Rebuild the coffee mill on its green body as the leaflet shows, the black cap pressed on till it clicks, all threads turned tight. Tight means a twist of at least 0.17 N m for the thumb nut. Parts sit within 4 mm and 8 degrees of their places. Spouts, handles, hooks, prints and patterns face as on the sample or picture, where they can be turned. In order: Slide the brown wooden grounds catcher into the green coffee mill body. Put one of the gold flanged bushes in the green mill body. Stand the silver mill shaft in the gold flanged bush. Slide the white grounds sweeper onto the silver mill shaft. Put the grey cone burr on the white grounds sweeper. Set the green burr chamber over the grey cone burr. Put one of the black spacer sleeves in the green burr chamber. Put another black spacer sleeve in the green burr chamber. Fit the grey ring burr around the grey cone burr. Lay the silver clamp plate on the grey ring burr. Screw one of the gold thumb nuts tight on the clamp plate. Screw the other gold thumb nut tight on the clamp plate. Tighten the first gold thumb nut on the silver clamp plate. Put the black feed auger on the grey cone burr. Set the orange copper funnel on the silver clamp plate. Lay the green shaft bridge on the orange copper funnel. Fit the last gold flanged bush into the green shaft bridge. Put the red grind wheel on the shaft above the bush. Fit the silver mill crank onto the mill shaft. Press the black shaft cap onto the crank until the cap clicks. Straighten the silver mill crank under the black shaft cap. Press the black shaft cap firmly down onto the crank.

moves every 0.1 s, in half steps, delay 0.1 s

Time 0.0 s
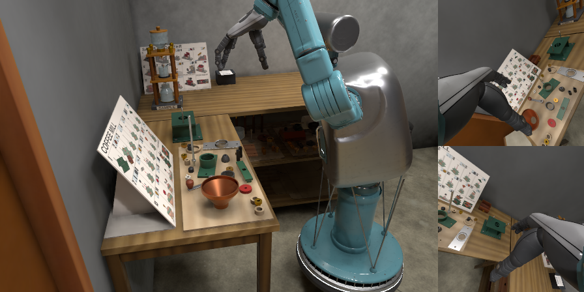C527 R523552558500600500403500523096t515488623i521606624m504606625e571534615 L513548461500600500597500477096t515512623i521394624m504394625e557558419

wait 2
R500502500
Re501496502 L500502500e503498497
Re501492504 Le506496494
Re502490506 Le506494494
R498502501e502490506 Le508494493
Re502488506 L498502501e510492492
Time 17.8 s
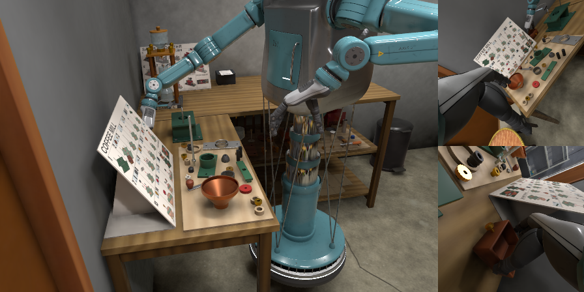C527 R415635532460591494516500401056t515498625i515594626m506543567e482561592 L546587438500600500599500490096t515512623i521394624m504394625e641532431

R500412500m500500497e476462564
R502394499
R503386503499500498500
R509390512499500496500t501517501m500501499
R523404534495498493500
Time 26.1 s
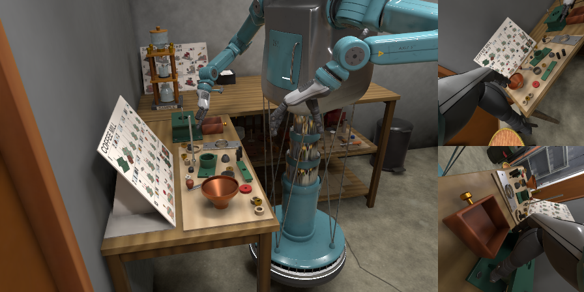C527 R466634574457590496511501401070t515488623i515601625m506543572e520565654 L546587438500600500599500490096t515512623i521394624m504394625e641532431

R539504507
R567504510
R586502509
R583508483
R563516445e560558466
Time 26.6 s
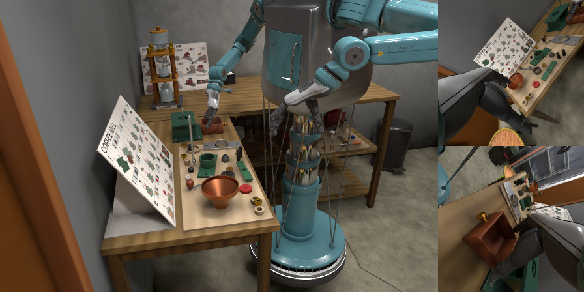C527 R479635576457590497511502401069t515488623i515601625m506543574e528564658 L546587438500600500599500490096t515512623i521394624m504394625e641532431

R539520431e545568448
R520516437e526556448
R502512459i500505498
R484508480t502504501
R465504491t502505502
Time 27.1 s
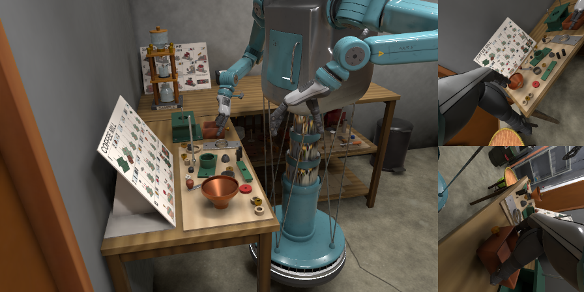C527 R489638562456590497511502401073t514484622i515601625m506543574e538577648 L546587438500600500599500490096t515512623i521394624m504394625e641532431

R451502494t501505502i500505498
R442500493i500505498
R442500491t500505502i500505498
R450502492i500505498
R461502493
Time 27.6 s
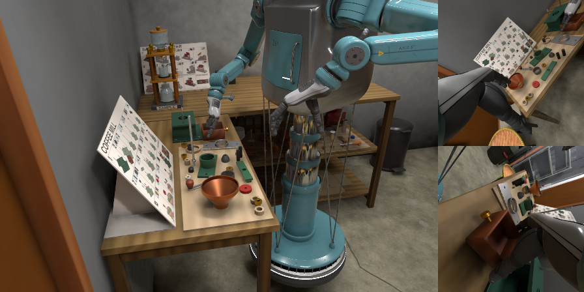C527 R477639560457590497511502401073t516486622i515604624m506543574e528578645 L546587438500600500599500490096t515512623i521394624m504394625e641532431

R477502496t499506502
R490500497
R497500499
hold
Rt499504501
